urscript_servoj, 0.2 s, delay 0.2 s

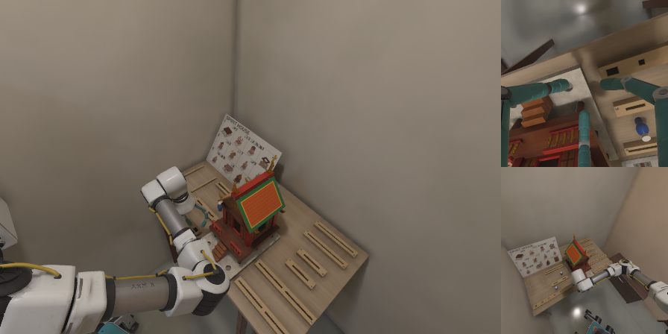R joints 47 39 -69 111 48 -98 46, 524 -190 111, 10 -15 -98, 95 30 5, 46, tips 0 -30 200, 26 15 200, -25 14 200. Torso joints 510. Base. Camera 69 -596 1037, 67 27 -69, 44 -90 7
servoj([0.8132, 0.6889, -1.2123, 1.9357, 0.8296, -1.7123, 0.8062])
rq_move(188)
set_thumb([0.000, -0.030, 0.200])
set_index([0.026, 0.015, 0.200])
set_middle([-0.025, 0.014, 0.200])
set_torso([0.510])
set_base([0.000, 0.000, 0.0000])

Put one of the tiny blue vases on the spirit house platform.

servoj([1.0407, 0.4773, -1.3337, 1.5134, 0.9185, -1.6550, 0.1343])
rq_move(192)
set_thumb([0.000, -0.028, 0.199])
set_index([0.024, 0.014, 0.199])
set_middle([-0.025, 0.015, 0.200])
set_base([0.000, 0.000, 0.0003])
